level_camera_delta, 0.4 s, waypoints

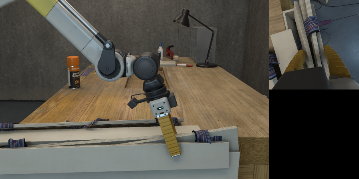R 120 374 775, 33 94 -3, -8 0 -100, 70. Camera 478, 0 24 97, 100 0 0

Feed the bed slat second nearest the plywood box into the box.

R500501500500500500517
